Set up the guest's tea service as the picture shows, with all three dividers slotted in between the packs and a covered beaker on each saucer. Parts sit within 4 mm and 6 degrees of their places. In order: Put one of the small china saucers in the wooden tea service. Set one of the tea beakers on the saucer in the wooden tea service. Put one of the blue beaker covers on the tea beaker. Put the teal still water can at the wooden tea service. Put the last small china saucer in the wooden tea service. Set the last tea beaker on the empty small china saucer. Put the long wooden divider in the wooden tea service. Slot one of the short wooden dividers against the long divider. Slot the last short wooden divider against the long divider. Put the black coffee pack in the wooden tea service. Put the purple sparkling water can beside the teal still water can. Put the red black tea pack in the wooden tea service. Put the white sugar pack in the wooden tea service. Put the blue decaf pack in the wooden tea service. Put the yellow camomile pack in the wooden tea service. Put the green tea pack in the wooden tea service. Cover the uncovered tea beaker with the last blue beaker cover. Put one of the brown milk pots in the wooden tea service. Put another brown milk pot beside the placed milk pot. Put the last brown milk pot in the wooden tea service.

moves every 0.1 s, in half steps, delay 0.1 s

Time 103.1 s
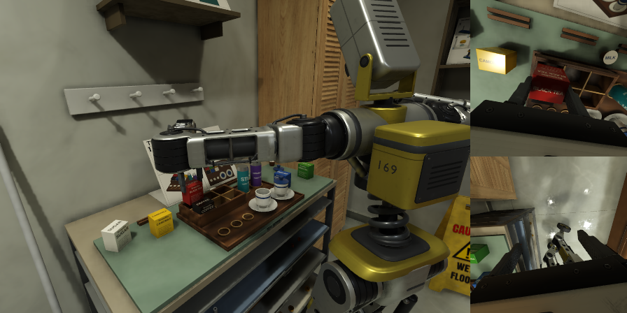C518 R659577489500600500581500441110e714536445 L457591445500600500571500570061e465534373

hold
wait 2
L500524502500498500500
L500550502
L500562500
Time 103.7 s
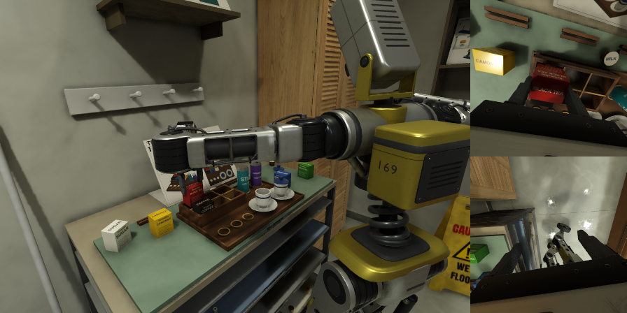C518 R659577489500600500581500441110e714536445 L457594445500600500571500571061e465535373

L500556500
L500536500
L500518498
L500506500
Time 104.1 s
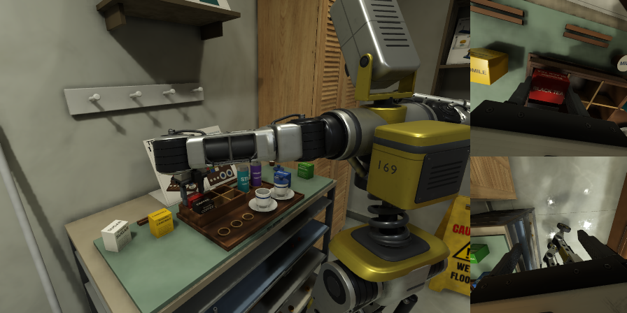C518 R659577489500600500581500441110e714536445 L457604445500600500571500571061e464536375

hold
hold
L500500500500500500509
hold
hold
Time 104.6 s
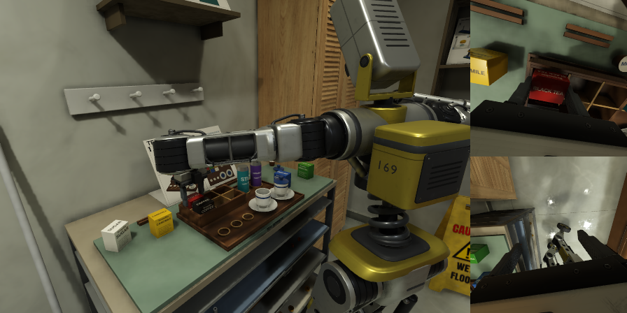C518 R659577489500600500581500441110e714536445 L457605445500600500571500571062e464536375

hold
L500484500
L500456500
L493426495500498500500
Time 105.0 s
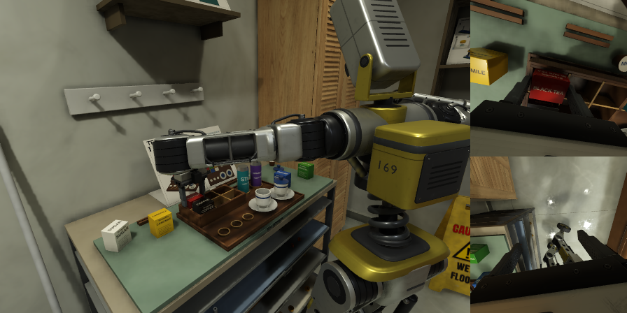C518 R659577489500600500581500441110e714536445 L457604445500600500571500571070e464536374

L480400486500494500500
L455414467500488500500
L421460444500480500500
L396500427500474500500
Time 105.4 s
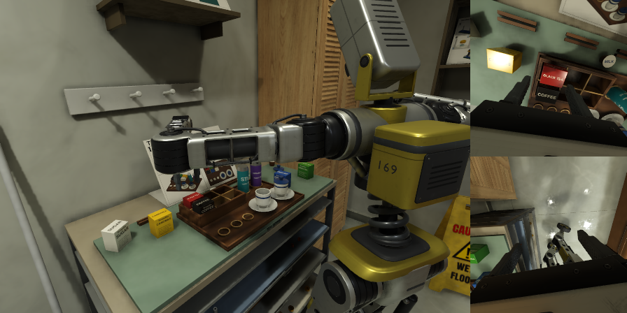C518 R659577489500600500581500441110e714536445 L453586442500600501567500574070e465534371

L389516421500470500500
L390522424500470500500
L392526424500470500500
L392532424498472502500
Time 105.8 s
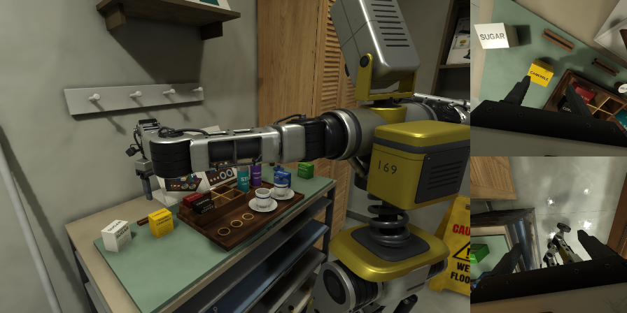C518 R659577489500600500581500441110e714536444 L430588426501600501551499586070e467533364

L394536425498472502500
L409532435500476502500
L430526452500482502500
L457516471500490502500
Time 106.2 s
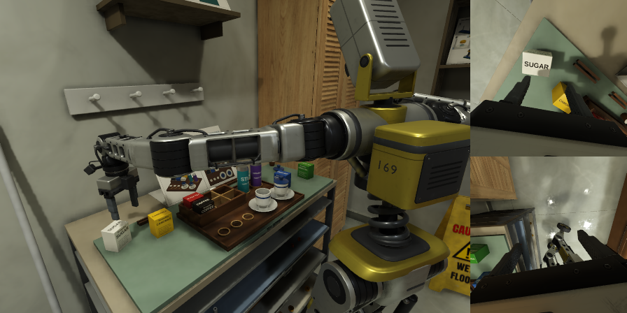C518 R659577489500600500581500441110e714536444 L409594410501600501532499595070e466534367

L482508488
hold
L500500502
hold
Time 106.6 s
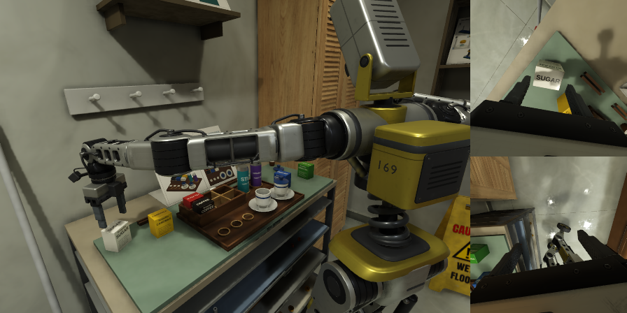C518 R659577489500600500581500441110e714536445 L403596407500600501528499596070e465535370

hold
L500520500500498500500
L498542500
L498550498
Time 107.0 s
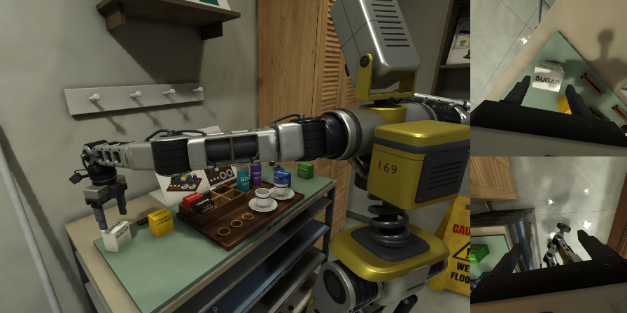C518 R659577489500600500581500441110e714536445 L403599407500600500527500596070e465535370

L500544500500500500497
L500528500
L500514500
L500504500500500500497
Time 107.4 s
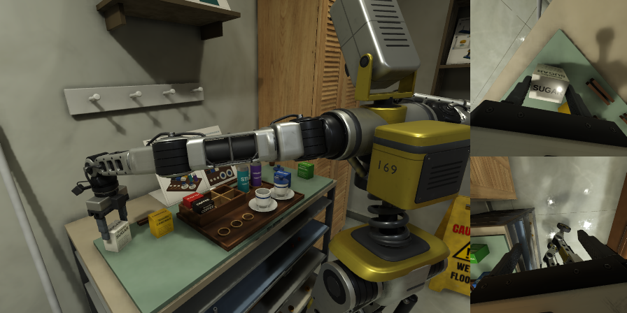C518 R659577489500600500581500441110e714536445 L403607407500600500527500596067e465537372

hold
L500500500500500500497
hold
L500500500500500500497
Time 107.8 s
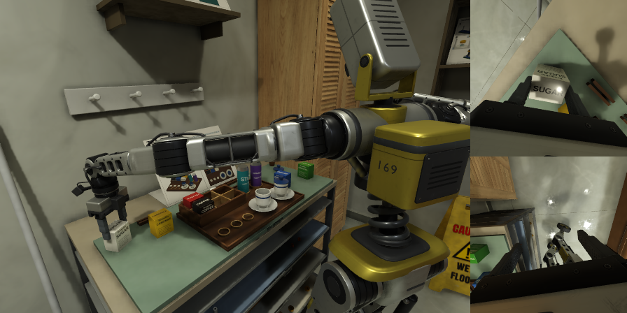C518 R659577489500600500581500441110e714536445 L403607407500600500527500596061e465537372

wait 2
L502496500
L504474503500502500500
L509446506
L526418515500504500500
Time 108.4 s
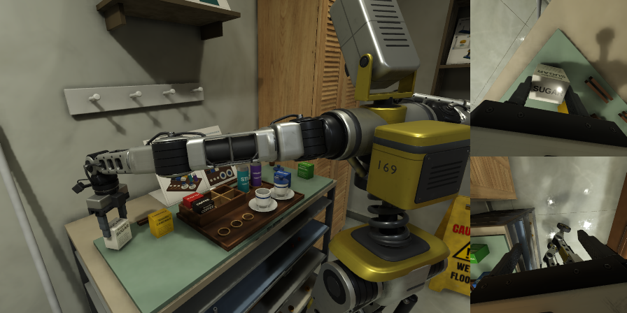C518 R659577489500600500581500441110e714536445 L403604407500600500528500596060e465537372

L546406525500508500500
L570414540500512500500
L588434552500514500500
L600458560500516500500
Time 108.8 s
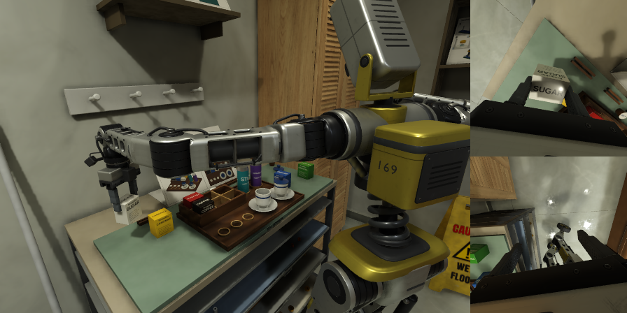C518 R659577489500600500581500441110e714536445 L415586414500600500534500594060e467533364

L607476566500518498500
L613488567500518498500
L613494567500518498500
L613498567498518498500
